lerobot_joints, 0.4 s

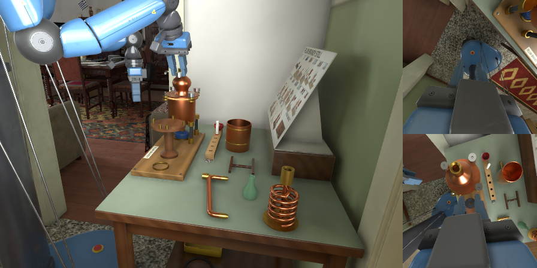R joints -30 8 108 18 -95 -37, 453 76 1064, 15 44 -89, 95 -31 1, 24. L joints 15 -25 120 0 -95 0, 274 266 930, 0 0 -100, 26 -97 0, 29. Torso joints 844. Base. Camera 473 -802 1176, 6 93 -35, 100 -6 2
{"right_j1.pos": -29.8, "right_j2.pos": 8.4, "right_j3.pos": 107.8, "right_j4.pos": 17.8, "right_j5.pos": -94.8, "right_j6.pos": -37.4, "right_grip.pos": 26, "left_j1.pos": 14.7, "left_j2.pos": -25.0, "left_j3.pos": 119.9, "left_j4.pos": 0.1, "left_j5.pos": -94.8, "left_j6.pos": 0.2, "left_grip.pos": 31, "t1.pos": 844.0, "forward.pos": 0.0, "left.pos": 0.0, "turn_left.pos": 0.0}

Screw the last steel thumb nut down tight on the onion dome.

{"right_j1.pos": -36.0, "right_j2.pos": 8.5, "right_j3.pos": 100.9, "right_j4.pos": 21.7, "right_j5.pos": -91.8, "right_j6.pos": -49.1, "right_grip.pos": 0, "left_j1.pos": 14.6, "left_j2.pos": -25.0, "left_j3.pos": 119.9, "left_j4.pos": 0.1, "left_j5.pos": -94.8, "left_j6.pos": 0.3, "left_grip.pos": 31, "t1.pos": 844.0, "forward.pos": 0.0, "left.pos": 0.0, "turn_left.pos": 0.0}
